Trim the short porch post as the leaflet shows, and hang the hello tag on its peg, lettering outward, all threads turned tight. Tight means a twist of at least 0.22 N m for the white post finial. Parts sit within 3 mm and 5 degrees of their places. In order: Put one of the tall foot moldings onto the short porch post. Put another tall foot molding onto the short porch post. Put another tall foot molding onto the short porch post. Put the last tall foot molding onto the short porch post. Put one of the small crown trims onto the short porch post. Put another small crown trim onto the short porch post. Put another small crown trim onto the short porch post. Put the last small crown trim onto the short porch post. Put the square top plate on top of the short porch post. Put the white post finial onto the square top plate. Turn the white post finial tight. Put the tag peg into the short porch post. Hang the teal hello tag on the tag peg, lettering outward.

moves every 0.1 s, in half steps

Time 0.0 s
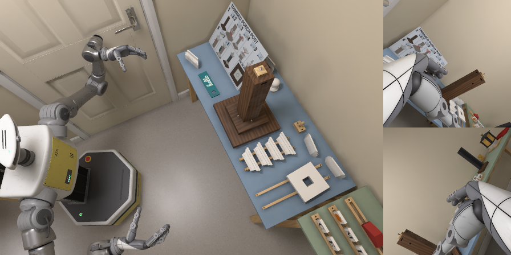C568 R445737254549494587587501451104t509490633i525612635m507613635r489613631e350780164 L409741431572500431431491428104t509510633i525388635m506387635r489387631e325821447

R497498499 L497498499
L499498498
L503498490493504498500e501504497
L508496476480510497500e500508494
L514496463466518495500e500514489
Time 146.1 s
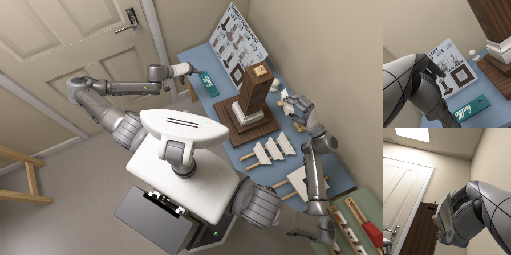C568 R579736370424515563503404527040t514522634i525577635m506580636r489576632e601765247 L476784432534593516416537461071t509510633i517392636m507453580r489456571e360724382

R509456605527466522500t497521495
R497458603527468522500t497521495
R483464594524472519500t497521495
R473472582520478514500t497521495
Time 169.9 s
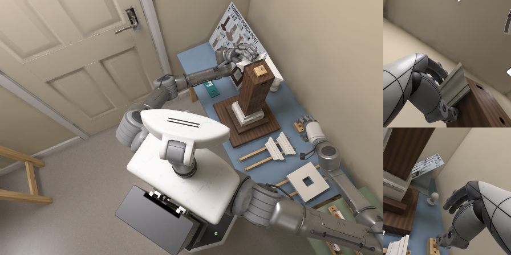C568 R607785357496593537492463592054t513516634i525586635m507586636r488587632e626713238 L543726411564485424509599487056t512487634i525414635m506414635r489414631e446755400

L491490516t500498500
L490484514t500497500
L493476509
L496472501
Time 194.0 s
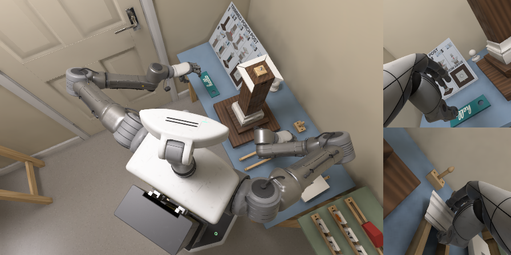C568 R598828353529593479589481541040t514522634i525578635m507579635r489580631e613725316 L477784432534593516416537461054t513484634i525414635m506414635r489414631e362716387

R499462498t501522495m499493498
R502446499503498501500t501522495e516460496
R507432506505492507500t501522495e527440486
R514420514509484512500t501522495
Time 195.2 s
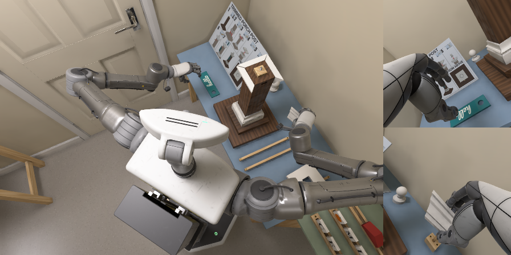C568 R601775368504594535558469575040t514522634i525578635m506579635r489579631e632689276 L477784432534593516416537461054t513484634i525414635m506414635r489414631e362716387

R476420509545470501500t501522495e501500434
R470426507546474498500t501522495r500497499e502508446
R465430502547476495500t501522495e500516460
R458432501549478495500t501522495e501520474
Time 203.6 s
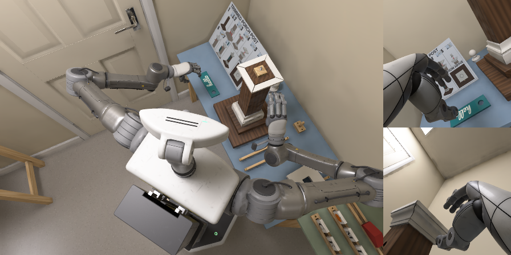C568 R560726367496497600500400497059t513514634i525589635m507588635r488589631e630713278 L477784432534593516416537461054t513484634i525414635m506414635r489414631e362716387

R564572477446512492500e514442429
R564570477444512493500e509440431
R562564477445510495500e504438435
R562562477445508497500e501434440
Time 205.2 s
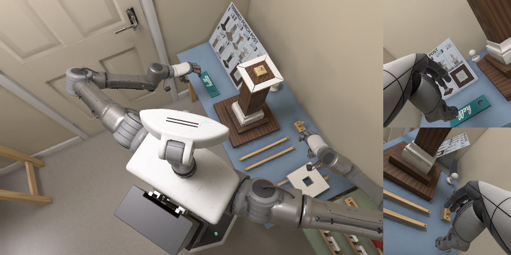C568 R612793335506600505476496597065t512511634i525592635m507591636r488592631e629687246 L477784432534593516416537461054t513484634i525414635m506414635r489414631e362716387

R528580432485474488500
R520576437493474488500
R513572442498476488500
R508566446502480489500
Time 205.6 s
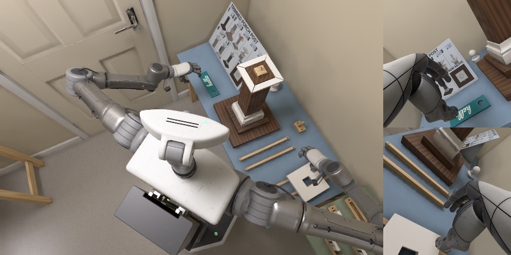C568 R617810321514599500459506591065t512511634i525592635m507591635r488592631e627700237 L477784432534593516416537461054t513484634i525414635m506414635r489414631e362716387

R505550456505484492500
R503536467504488494500
R501518480502494495500
hold
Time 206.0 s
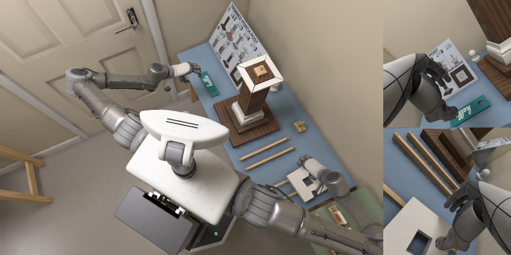C568 R618818314518598504451506587065t512511634i525592635m507591636r488592631e624708230 L477783432534593516416537461054t513484634i525414635m506414635r489414631e362716387

hold
hold
hold
hold
R499508498
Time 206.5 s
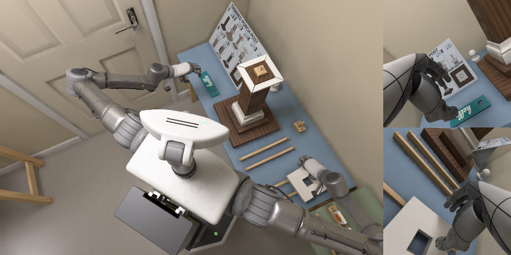C568 R618818314519598504451506587065t512511634i525592635m507591636r488592631e624708230 L477784432534593516416537461054t513484634i525414635m506414635r489414631e362716387

R497518499
R497530499
R497538499498500501500
R497540499
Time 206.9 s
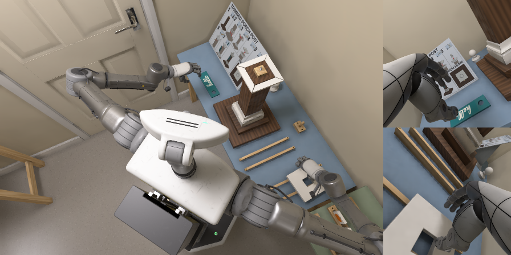C568 R618824314518598503451506587065t512511634i525592635m507591635r488592631e624714231 L477784432534593516416537461054t513484634i525414635m506414635r489414631e362716387

R500536500
R499526498
R497514499
hold
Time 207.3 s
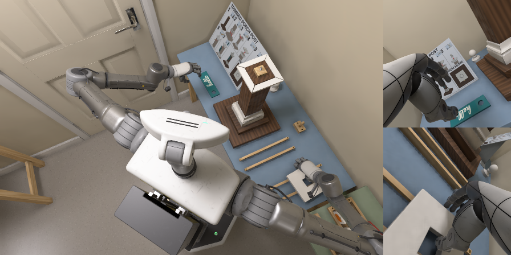C568 R618830314518598503451506587065t512511634i525592635m507591635r488592631e623719231 L477784432534593516416537461054t513484634i525414635m506414635r489414631e362716387

R499500498
Rt501504500i500498500m500498500r500498500
Rt501507501i500495500m500495500r500494500
Rt502510501i500491500m500491500r500491500
Rt501504500i500490500m500490500r500490500
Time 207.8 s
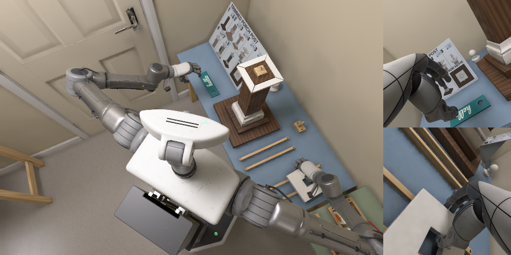C568 R618830314518598503451507587054t513516634i525586635m507586636r488586631e623719231 L477784432534593516416537461054t513484634i525414635m506414635r489414631e362716387

Rt500498500i500495500m500495500r500495500
Rt501511498i500496499m500498499r500499500
Rt502527495i499492498m500498498r500499500
Rt504536492i499486498m500494498r500498500
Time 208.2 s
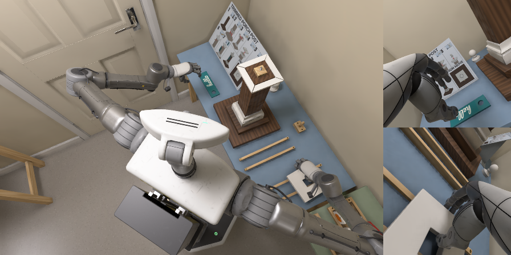C568 R618831314518598503451507587051t513517634i525584635m507584635r488583631e623719231 L477784432534593516416537461054t513484634i525414635m506414635r489414631e362716387

Rt503532492i499484497m500492498
Rt503532492i499481497m500489498r500495499
Rt503531492
Rt503531492
Rt503532492
Rt503532492
R499490498t503532492
R499478498t503532492
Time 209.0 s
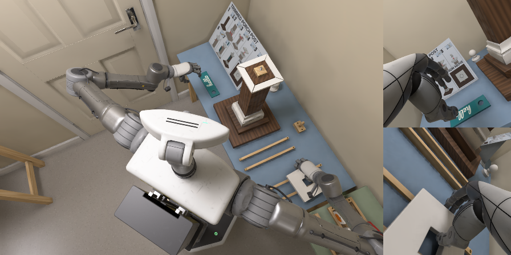C568 R618830314518598503451506587050t513518634i525584635m507584635r488584631e623719231 L477784432534593516416537461054t513484634i525414635m506414635r489414631e362716387

R500460500t503532492i498482497
R499444503502502499500t503531492
R498426518505508502500t503531492i498483497
R498418535510518503500t503531492
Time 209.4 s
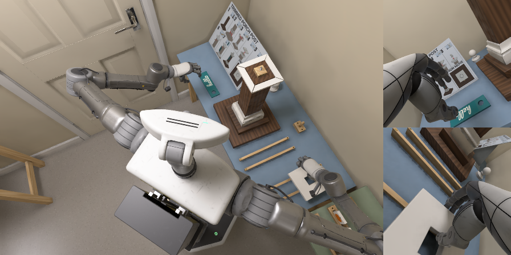C568 R618819316518598504453504588050t513518634i525584635m507584635r488583631e624710230 L477784432534593516416537461054t513484634i525414635m506414635r489414631e362716387

R497414555514528503500t502531492
R495412568517534506500t502531492
R495408572519532506500t502531492
R495406572517530505500t502531492
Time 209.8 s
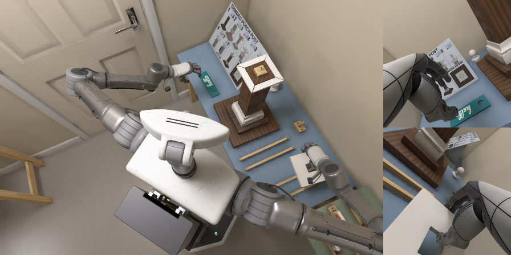C568 R617801330516598512474492596050t513518634i524584635m507584635r488583631e627698235 L477784432534593516416537461054t513484634i525414635m506414635r489414631e362716387

R492404571515528505500t502531492
R494402570513524506500t502531492
R489400570512522504500t502531492
R489396570510520503500t502531492
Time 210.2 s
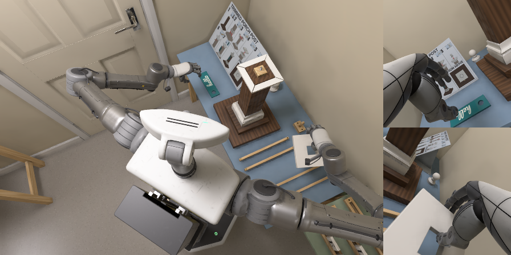C568 R616780346515597519493482598050t513518634i524584635m507584635r488583631e629686243 L477784432534593516416537461054t513484634i525414635m506414635r489414631e362716387

R487394569508516504500t502531492
R485392569506512504500t502531492e501452538
R482394566505510502500t502531492e499448545
R479394565503506501500t502531492
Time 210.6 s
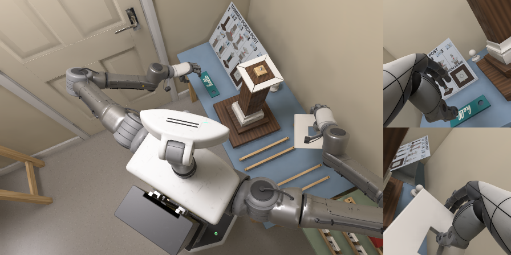C568 R613758361513597522504477597050t513518634i524584635m507584635r488583631e629675250 L477784432534593516416537461054t513484634i525414635m506414635r489414631e362716387

R477396564500504500500t502531492
R471396562498502501500t502531492i499483497
R469396560498498501500t502531492m499490498
R464396560496494501500t502531492
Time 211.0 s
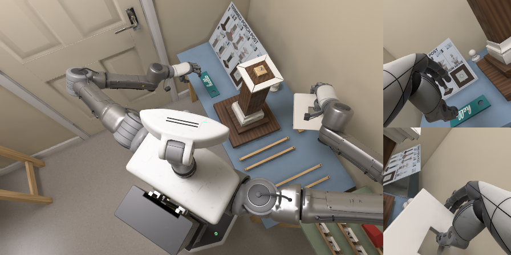C568 R607737374512597521505478598050t513518634i525584635m507584635r488583631e627664260 L477784432534593516416537461054t513484634i525414635m506414635r489414631e362716387

R457400558494492500500t502531493e476426562
R450402557493492498500t502531493e468418565
R445406554492490496500t502531493
R440414552490486497500t502530493
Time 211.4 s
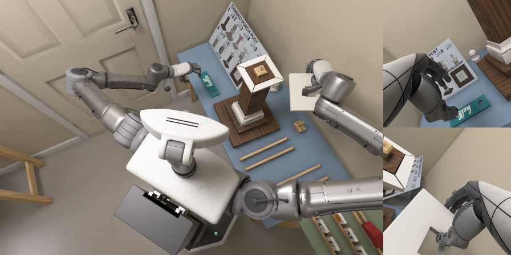C568 R598717387512598516499484599050t513518634i525584635m506584636r488583631e621648272 L477784432534593516416537461054t513484634i525414635m506414635r489414631e362716387

R431424549489482498500t501530493i499484497m500491498r501496500
R423430545489482498500t501529493
R410438544488480496500t501529493e441434573
R398446542487478494500t501529493e435440579
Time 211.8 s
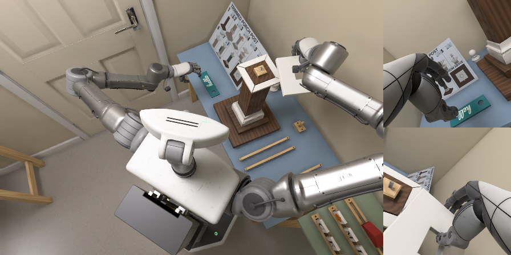C568 R581703397512599509485492599050t513518634i525584635m506584636r489583631e611633286 L477784432534593516416537461054t513484634i525414635m506414635r489414631e362716387

R388462537486476492500t501530493e436454581
R382476533488476491500t501530493e436466581
R386492527489478493500t501530493e439476578
R398506518492482495500t501530493e445486571
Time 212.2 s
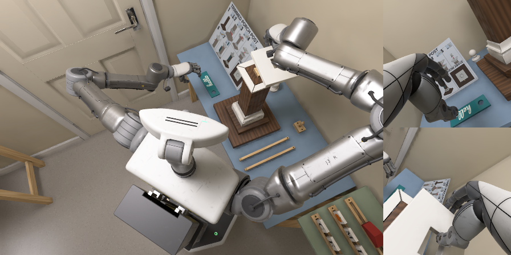C568 R557698405516599502468503595050t513518634i525584635m506584636r489583631e597625303 L477784433534593516416537461054t513484634i525414635m506414635r489414631e362716387

R427522510494488496500t501530493e462498554
R456534503497492499500t501530493e479508542
R483536500498496501500t501530493
R497528497t501530493
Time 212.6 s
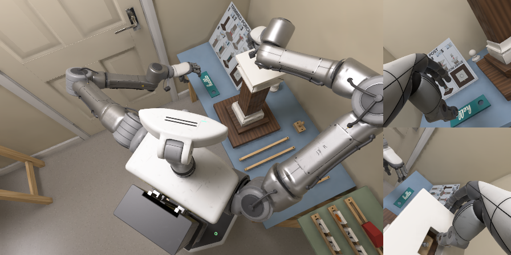C568 R546704407518598500462507592050t513518634i525584635m506584636r489583631e592625311 L477784432534593516416537461054t513484634i525414635m506414635r489414631e362716387

R500516496t501530493
Rt501530493
Rt501530493
Rt501530493
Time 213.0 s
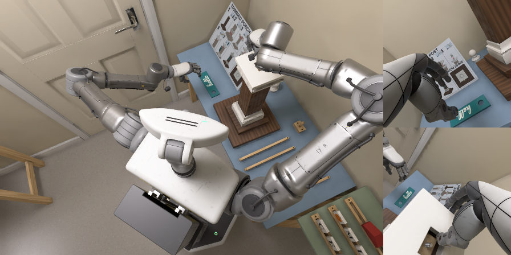C568 R545707407518598500461507592050t513518634i525584635m506584636r489583631e592626312 L477784432534593516416537461054t513484634i525414635m506414635r489414631e362716387

Rt501530493
Rt501530493
R503496497t501530493
R504496494t501530493
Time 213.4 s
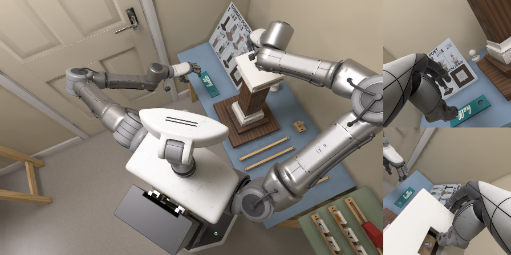C568 R546706407518598500461507592050t513518634i525584635m506584636r489583631e592626312 L477784432534593516416537461054t513484634i525414635m506414635r489414631e362716387

Rt501530493
Rt501530493
Rt501530493
Rt501530493r500495499
R501498497t501529493
R502500499t501530493
R502502499497502499500t501530493r500496499
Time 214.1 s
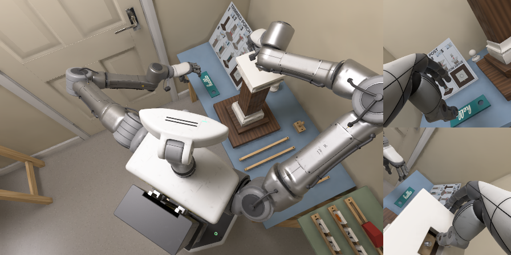C568 R546706407518598500461507592050t513518634i525584635m506584636r489583631e592626312 L477784432534593516416537461054t513484634i525414635m506414635r489414631e362716387

R502504499t501530493
R502506499t501530493
R501506497t501530493
R501506497t501530493
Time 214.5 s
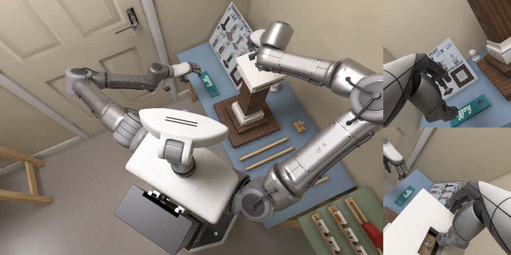C568 R546708408518598499462508592050t513518634i525584635m506584636r489583631e592627313 L477784432534593516416537461054t513484634i525414635m506414635r489414631e362716387

R500508496t501530493
R500508496t501530493
R500508496t501530493m500491498
R501508497t501530493
